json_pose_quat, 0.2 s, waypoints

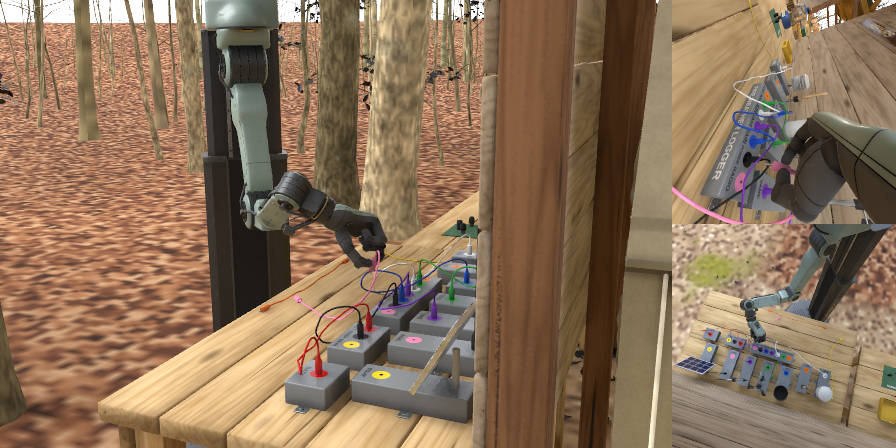R 571 256 150, 47 41 -78, -57 81 9, 1, tips 22 41 129, 25 67 131, 8 54 76, -14 52 67. Base. Camera 2149 -120 625, -96 17 -23, 18 98 -2
{"arm": {"position": [0.571, 0.256, 0.150], "rotation": [0.300, -0.272, 0.904, 0.138], "gripper": 0.001, "thumb": [0.022, 0.041, 0.129], "index": [0.025, 0.067, 0.131], "middle": [0.008, 0.054, 0.076], "ring": [-0.014, 0.052, 0.067]}, "base": [0.000, 0.000, 0.000]}

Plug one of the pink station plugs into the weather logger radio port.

{"arm": {"position": [0.567, 0.262, 0.127], "rotation": [0.342, -0.361, 0.847, 0.187], "gripper": 0.000, "thumb": [0.023, 0.050, 0.125], "index": [0.027, 0.057, 0.125], "middle": [0.008, 0.054, 0.075], "ring": [-0.014, 0.052, 0.068]}}
